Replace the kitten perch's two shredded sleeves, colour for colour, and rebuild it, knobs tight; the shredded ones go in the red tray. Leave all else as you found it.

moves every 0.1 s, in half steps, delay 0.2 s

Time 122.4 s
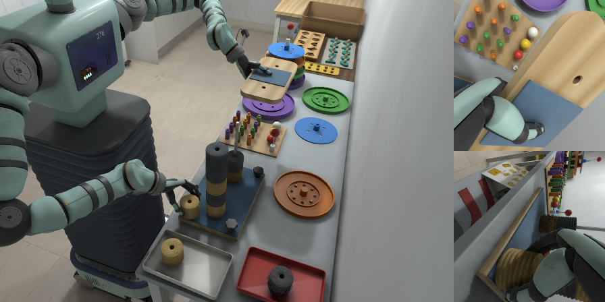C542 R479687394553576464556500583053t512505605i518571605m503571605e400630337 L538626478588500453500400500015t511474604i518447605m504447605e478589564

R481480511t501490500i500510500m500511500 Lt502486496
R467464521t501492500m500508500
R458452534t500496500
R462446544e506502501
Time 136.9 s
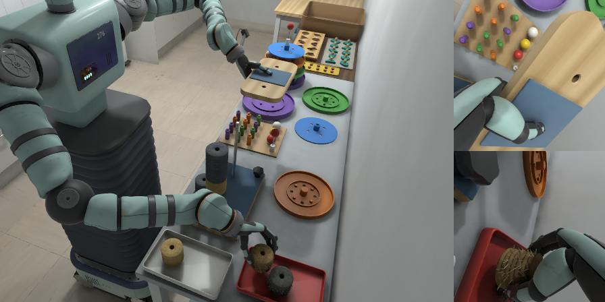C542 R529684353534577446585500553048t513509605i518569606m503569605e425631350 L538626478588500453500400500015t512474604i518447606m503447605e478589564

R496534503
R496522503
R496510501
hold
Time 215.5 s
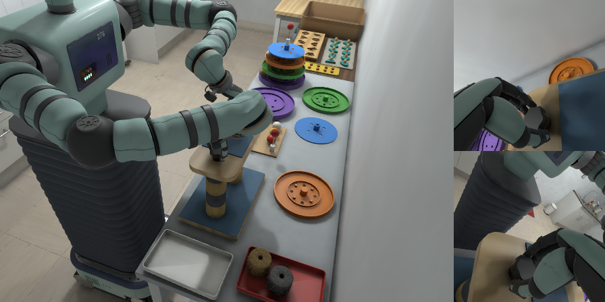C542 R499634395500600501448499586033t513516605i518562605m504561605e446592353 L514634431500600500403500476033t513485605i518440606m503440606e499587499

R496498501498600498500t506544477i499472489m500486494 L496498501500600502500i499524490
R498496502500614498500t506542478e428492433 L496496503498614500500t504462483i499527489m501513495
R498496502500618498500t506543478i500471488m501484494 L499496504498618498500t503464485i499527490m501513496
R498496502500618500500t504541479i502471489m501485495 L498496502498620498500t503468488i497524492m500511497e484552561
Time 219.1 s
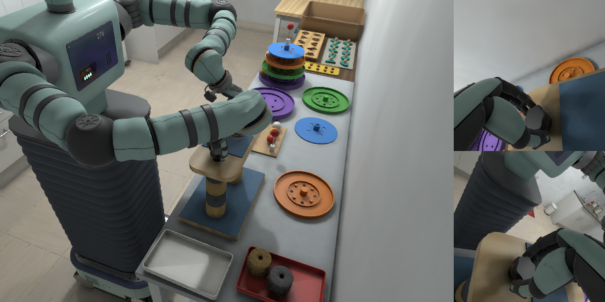C542 R499635396500600501448499585032t512516605i518562606m504560605e445591353 L514634431500600500403500475033t513486605i517440606m503441605e499587499

R496496501500610500500t503525492m500492497e432496431 L496498503500610500500t503468488i500520493m501510496
R496496501500618498500t504527492i499482495m500492498 L496496503498618498500t503469489m501511496
R496496501500620498500t505528490i499481494m500491497 L498496502498620498500t503471490i498519494m501511497
R496496501502618498500t505529490 L498496500498620498500t503472491m500511497
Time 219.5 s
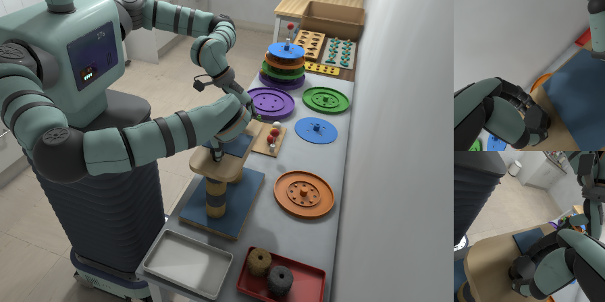C542 R499635395500600499508501600029t511518604i518560605m504559605e436591343 L513634431499600501407499537028t512482604i519440605m503441604e498601510

R496496503502614498500t505526491i499482494 L498496502498616498500t503474492i498517495m500510497
R496496503502610500500t504524493i500483496m500492498 L498496502498610500500t502477493i500515496m500509497
R496496503502610500500t504523493i500484496m500493498 L500496502498608500500t502481495i500513497m501507498
R497496505500612498500t504521494i500485496 L500496502498610500500t500484496i500511497m501506498
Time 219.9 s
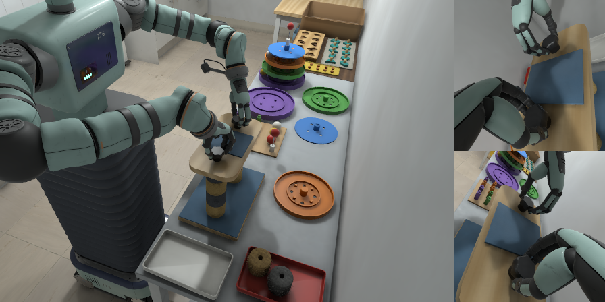C542 R499635395499600499582501558028t511519604i517561605m503559605e425582335 L513634431500600501469499595029t513482604i517440605m503441605e495609522

R497496505500614498500t504516496i499488497m501494498 L498496502498614500500t500485496i499512497
R499496504500616498500t504514497i499489498m501495499 L498496502500618500500t499483496i499514497m500507498
R499496504498618500500t502508499i499494499m500497500 L498496502500618500500t500490499i500508499m500504499
R499496504498618500500t500501500i500499500m499500500 L496496503500616500500t500499500i500501500m500501500
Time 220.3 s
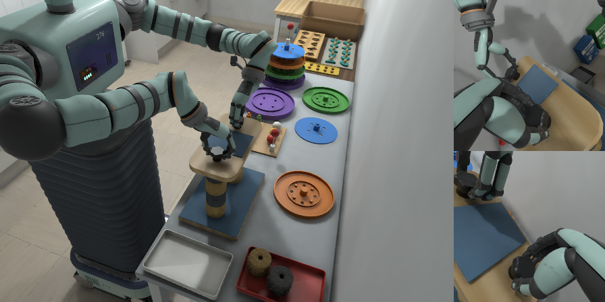C542 R499635395499600501594501466029t512518604i518561605m503559605e435573343 L513635431500600501560499580029t514482604i517439605m503441605e497608509

R499496504498596498500t499500500i500501500m499501500 L498494502500594500500t500501500i500499500m500499500
R499494504496550499500t500499500i500502500m500502500 L498496502500548500500t500501500i500498500m500498500
R496494503498492500500t501499500i500502500m500502500 L498496502500492498500t500502500i500498500m500498500
R496496503500434500500t501498500i500503500m500503500 L496496503502432498500t500503500i500498500m500498500
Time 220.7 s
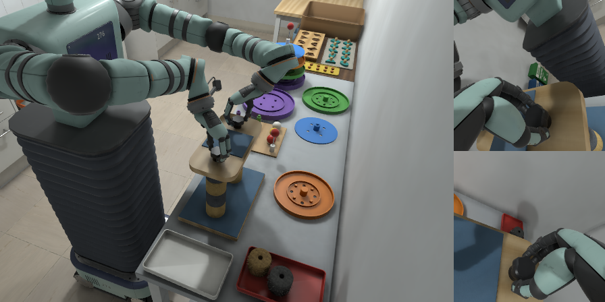C542 R499635395500600500554500416033t510516605i518562606m503561605e445565358 L513634430499600500596501527033t514484605i517437606m503439605e496600493

R498498502500396500500t501493500i500506500m500507500 L496496503502394500500t500506500i500494500m501493500e502550589
R498498500500384500500t501494500i500506500e430552417 L498496502500382500500t499505500i500496500
R496496499500382498500t501496500i500503500m501504500 L500496500498382500500t499503500i500498500m500496500
R496496501500384498500t501499500m501500500 L498498500498384500500
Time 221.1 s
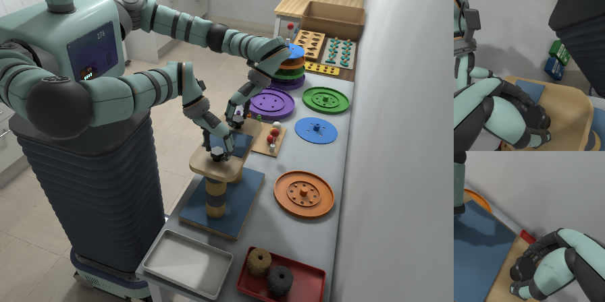C542 R499635396499600500594501467043t511511605i518568606m503567606e435574344 L513634431501600501559499581043t514488605i517432606m504433606e497608509

R498498498502388500500i500499500 L498498502498388500500
R500498498502390500500 L498498502498392500500e497496537
R502496500502392498500e493552491 L498498500498392500500
R502496500502388500500 L498498500498388500500
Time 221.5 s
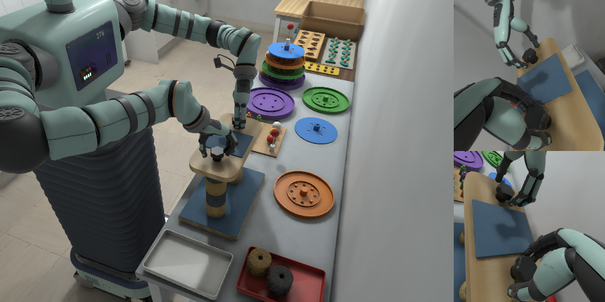C542 R498635395499600499592502540045t512510605i518568606m504568606e426578336 L513634431500600501488499599044t513489605i517432606m503432606e496609521

R500498500502384500500 L498496500500384500500
R498498502502382500500 L498496500500384500500
R498498502502380500500t500503500i500497500m500496500 L498496500500382500500t499496500i500503500m500504500
R499496504502382500500t500509500i500491500m500494500 L498496500500382500500t499494500i500509500m500506500
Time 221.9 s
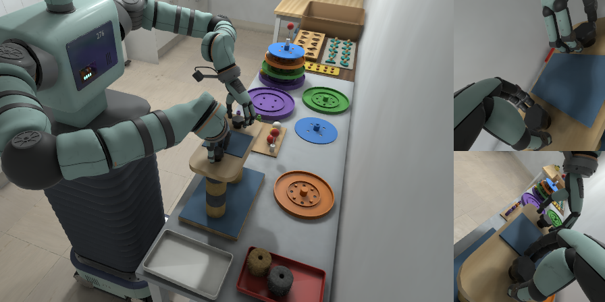C542 R499635395500600499530501595045t512510605i518568606m504567606e429589337 L513635431499600501417499556044t513489605i517432606m503432606e497604519

R499496504500394500500t500505500i500495500 L498496502502392498500i500505500
R499496504498436498500t500505500i500494500m500494500 L498494502502434498500t500495500i500506500m500506500
R496496503t500500499i499498500m500499500 Li500502499m500501499
Rt501511498i499491498m500497499 L496494503t502487497i500508498m500503498
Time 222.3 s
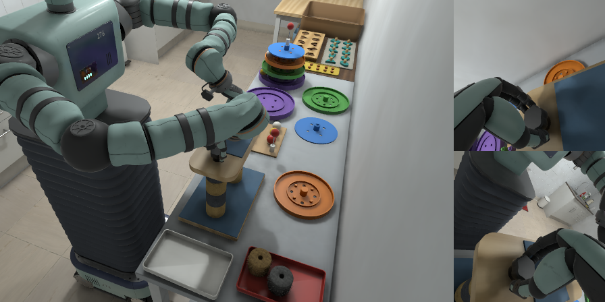C542 R499635396500600502449499586034t512516605i518562606m504561606e445592353 L514635431500600500403500477034t512485605i517439606m503439606e499587499

R496496501498508500500t502521495i499486496m500494498 L496496503500510500500t502480495i500512497m500504498
R498496500498544500500t503528492i500482495m500492497 L498496500500544502500
R498496502498580500500t503526492 L498496502500580502500t502479494i499515496m501506499
R496496503500594500500t504527491i499481494m500491497 L498496502500594500500t502476493i499516495m501507498
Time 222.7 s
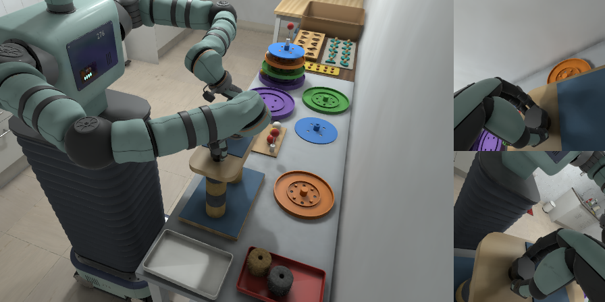C542 R499635395500600501454500589030t512517604i518560605m504560605e445592353 L513634430500600500401500483030t512483604i518440605m503440604e499587500

R496496503500598500500e440488446 L498496502500596498500t502474492i499518495m501508498
R496496501500598500500 L498496502498598498500
R498496500502598498500 L498496502498598500500e487544552
R498496502502598498500t506525492i499483495 L498496502498596500500t500474492
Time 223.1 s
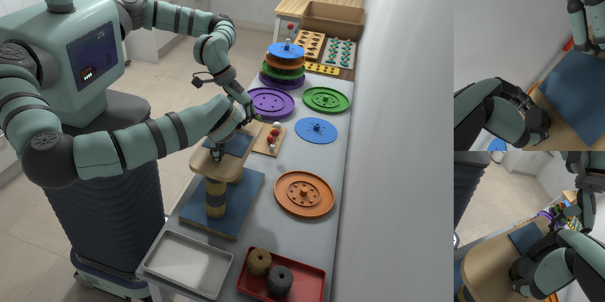C542 R499635395500600499531501595029t510518604i518560605m503560605e430590338 L513634431500600501419500558029t514482604i518440605m503441604e497604518

R498496500500598500500t506523494i499484496m500492498 L498496500498596500500
R498496500500596500500t507522494i499486496m500493498 L498496500500598500500t497475492i500519494
R498496500502588498500t508520495 L498496500498588500500
R498494500502554498500t509517496i498488497m501494498 L498496500498554500500t494477493i500518495m501507498
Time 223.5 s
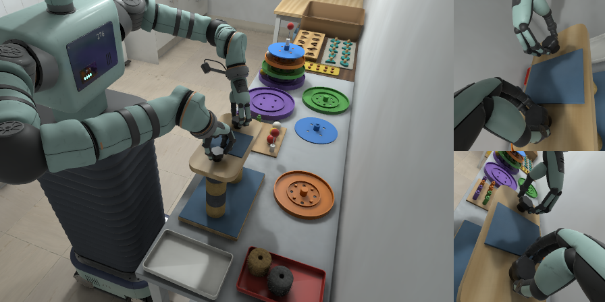C542 R499635396499600499587501550029t508518604i520560605m503560605e425581335 L514635431501600501478499598029t517481604i517439605m503441605e496609522

Rt509515496i497489497 Lt493478493
Rt509515497m501495499 Lt492479493i500517495m501506498
Rt509516496
R498496500500510500500t508524493i498484495m500492497 L496496501500498500500t491480494i500516496
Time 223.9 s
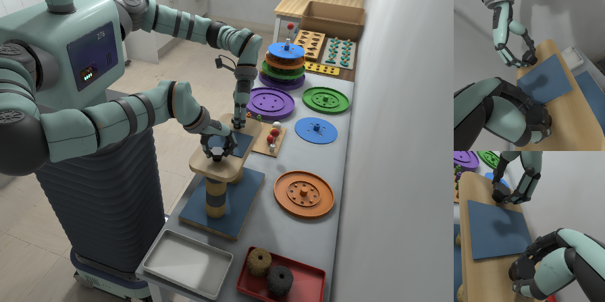C542 R499635396500600500596500528029t510518604i519560605m503560605e426579336 L514635431500600500501500600029t517482604i518439605m503441605e496610521

R498496500500538500500t508525492i498483495m500491497 L496496501500490500500
R498496500500566500500t508526492i498482495 L496496503500482500500t492477493i499517495
R498496500500578500500 L498496502500488500500
R498496502500574500500
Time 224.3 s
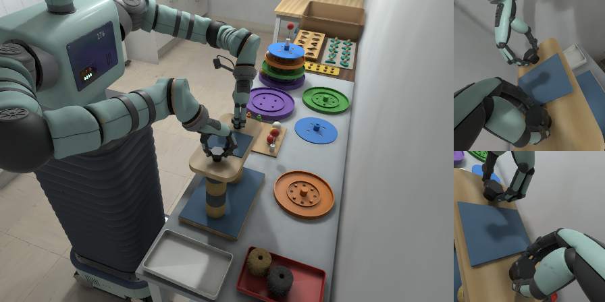C542 R499635396500600500600500503029t512518604i519560605m503560605e429578338 L513635431500600500493500600029t513482604i518440605m504441605e495609522

R498496500500544500500t507523493
R498496500500516500500t507521494i497484495m501492497
Rt507519495i497486496m501493498 Lt497479494i499516496m500508498
Rt507516496i498487497m501494498
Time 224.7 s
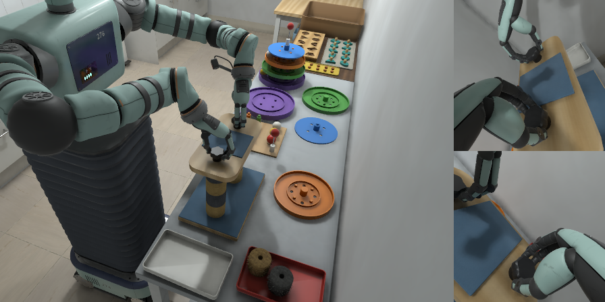C542 R499635396500600500595500469029t512518604i519560606m503560605e434575343 L513635431500600500491500600029t511482604i519440605m504440605e495609522

R498496500500508500500t507515497i498488497 L500494502500500500500
R498496500500536500500m501495499
R498496502500566500500 L500496502t498480494i499514496m501507498
R498496502498578500500t505517495i498487496m500494498 Lt498481495
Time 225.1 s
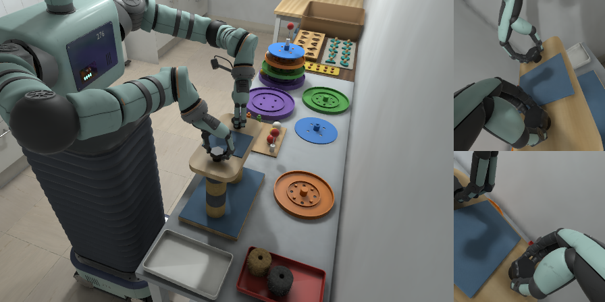C542 R499635395500600500591500458029t513518605i519560606m503560605e436574345 L513635431500600500491500600029t511482604i519440606m503441605e495609522

R496496503498572500500 Lt499482495i498512497m501506498
R496496501500544500500 Lm500506498
R496496501500516500500t508523494i499484496m500492498
Rt510526492i499482495m500491497 Lt499481495i499514496m500507498
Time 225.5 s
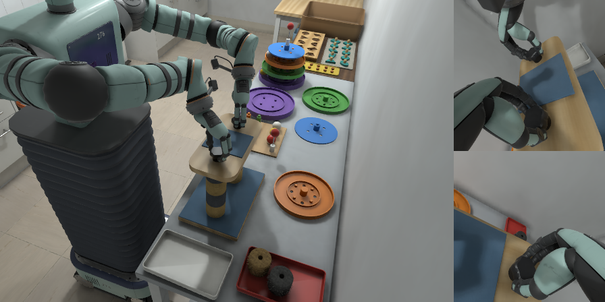C542 R499635395500600500562500422029t510518604i518560605m503560605e444567355 L513635431500600500491500600030t511482604i519440606m504440605e496609522

R496496503500502500500t510527491i499481494 Lt500478493i499515495m500508497
Lt501477493i499516495
Rt510524492i498482494
Rt508517496i498488497m500494498 Lt500483496i499511497m501506498
R498496502500500500500t502505499i499496499m500498499 L500494502500498500500t500495499i499503499m500502499
R498496502500498500500t500499500i500501500m500501500 L500494502500496500500t500501500i500499500m500499500
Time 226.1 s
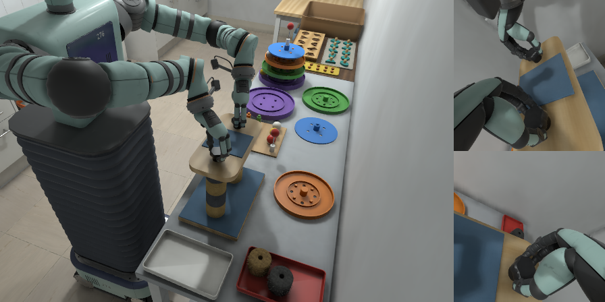C542 R499635395500600499561500421028t510519604i519560605m503560605e445567356 L513635431500600500491500600029t511482604i519441605m503441605e495609522

Rt500499500i500501500m500501500 L500496502t500501500i500499500m500499500
R496496503500492500500t501498500i500502500m500502500 L500496502500498500500t500502500i500498500m500498500e499506494
R498498500500460500500t501498500i500502500m500502500 L500496502500492500500t500502500i500498500m500497500
R498498500500430500500t501494500i500505500m500506500 L498496500500486500500t500506500i499494500m500494500
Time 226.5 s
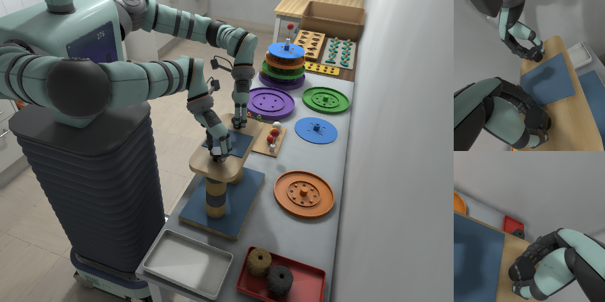C542 R499635396500600499564500423033t510516604i519562606m503562605e444567355 L513634431500600500489500599034t511485604i519438605m504439605e495609522

R496496499502416500500t502495500i499505500 L496496501500480500500t501505500i499494500
R496496499502410500500 L496496501500478500500t501503500i499496500
R498498498500408500500 L498498500500478500500
R498498500500408500500 L498498500502478500500t501500500
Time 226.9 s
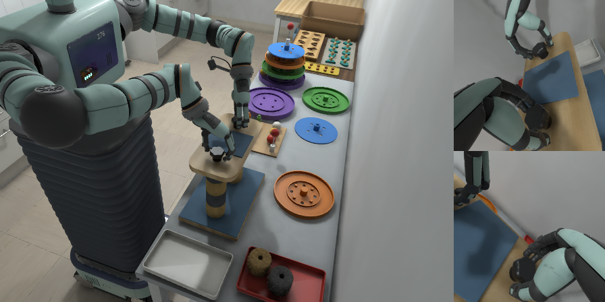C542 R499635396499600500593501464043t511512604i519567606m503567606e437574345 L513634431500600500477500597044t511489604i518432605m504434605e495609523

R498498500502408500500 L498498500502478500500i500501500
R498498500502408500500t501504501i500497500m501496500 L498498500500480500500t501495500i500503500m500503500
R500496500502410498500t501505501i500495500m501495500 L498498502500480500500i500506500m500504500
R500494502502418498500t501505500i500495500m500495500 L498496502500480498500t500495500m500504500
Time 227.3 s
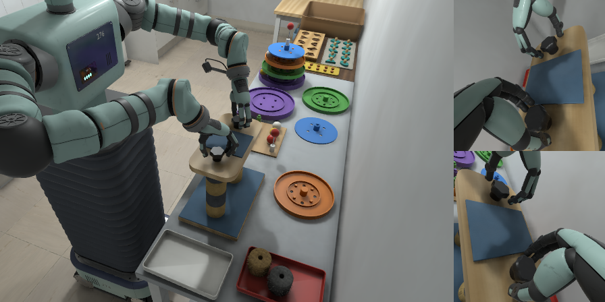C542 R499635396499600499595501533044t512511604i518568606m503568605e426580336 L513634431500600500461499592044t512489604i518432605m504433605e496608523

R500496502502450498500t500505500i500494500m500495500 L498496502500488498500t500496500i500505500m500504501
Rt500505500i500494500m500495500 Lt500501500i500505500m500504501
Rt500503499i500498499m500499499 Lm500505500
R498496502500508500500t501513497i499492498m500497499 Lt500494499i499504499m500501499
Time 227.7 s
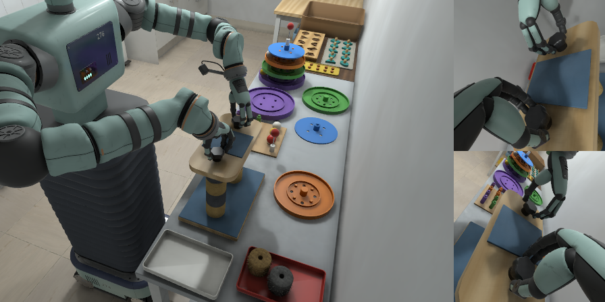C542 R499635396501600500569499572032t513516605i518562606m503561606e425585335 L513634431500600500451500587034t513485605i518438606m504438606e496607523

R498498500500538502500t502523493i499486496m500494497 Lt501486498i499508498m500502499
R498498502500566502500t502526492i499484496m500492498 Lt502479495i499513496m500504498
R498496502498576500500t504526492i499482495m500491497 Lt502479494i500513496m500505498
R500496500500572498500t508526492m500490497 Lt502478494i499516496m500508498
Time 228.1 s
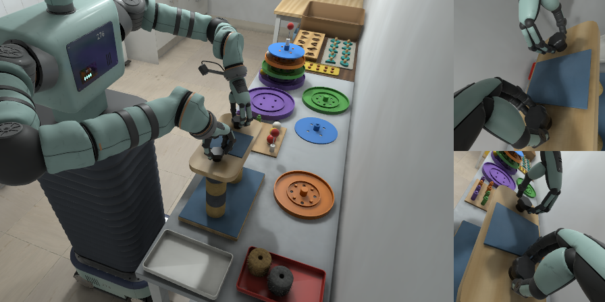C542 R499635396500600500586500552029t508519604i519560605m503561605e425581335 L513634431500600500451500587031t513483604i518439605m503440605e496607523

R500496500500546498500t512526492m500489497 Li499517496
Rt514526492i497485496 Lt501478494i499518495
Rt516524493i497487496m500490497 Lt502476492i499520494m501509497
Rt517521495i497489497m500492498 L498496500t502474492
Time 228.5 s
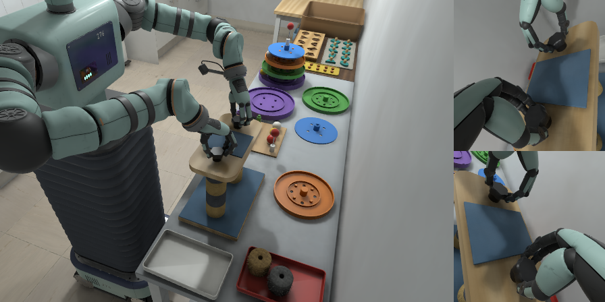C542 R499635396501600500598500521027t504519603i520558605m503561605e427579336 L513634431500600500451500587029t513482604i518439605m503441605e496607523

Rt512513498i498493498m500495499 Lt501482495i499514496m500506498
R499496496500502500500t502504500i499498500m500499500 L498496500500498500500t500495499i500504499m500502499
R499496496500500500500t497500500i500501500m500501500 Lt500501500i500499500m500499500
R499496496500502502500t497499499i500501500 Lt500501500i500499500m500498500
R497498496500504502500t498499499i500501500m500502500 L498496500500502500500t500502500i500498500m500498500
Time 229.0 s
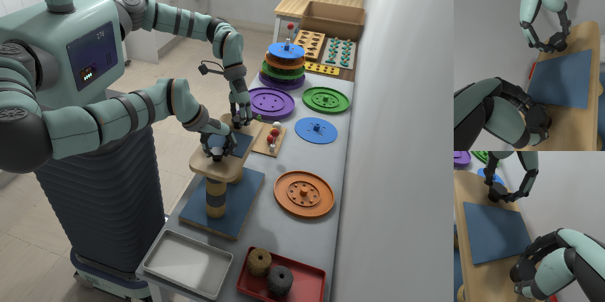C542 R499635396501600500598499522030t506517604i520559605m503561606e427579336 L513634431500600500451500587032t513483604i518438605m503440605e496607523

R498498498t499498499i500501500m500503500 Lt500502500i500498500m500498500
R498492500t501494500i499505500m500506500 L498492500t500506500i500494500m500494500
R496472501t505492501i499510500m500508500 L496474501t500507500i499494500m500492500
R492454499502498498500t506498501i498505500m501502500 L495454507498502500500t500502500i499498500m500496500
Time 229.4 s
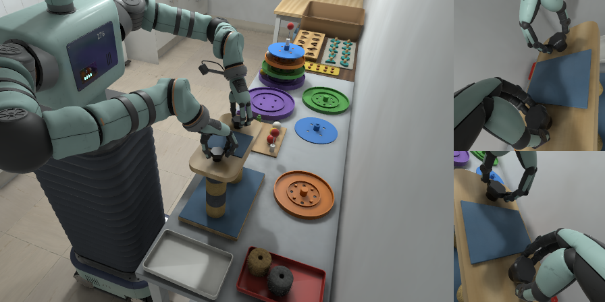C542 R499635396500600500598500521034t504516603i521561606m503564606e427579336 L514634431500600500451500587036t513486604i519436605m503438605e496607523

R481444491501492494500t506495501i498506500m501505500 L493444521496506499500t500505500i499495500m500494500
R465444479503486492500t504491501i498509500m500509500 L491442540491510495500t500509500i500490500m500490500
R442450463506476485500t503487500i499512500m500512500 L485450567483518494500t500512500i500488500m500488500e480502575
R427456452509468479500t502490500 L482458587479524493500e464518602
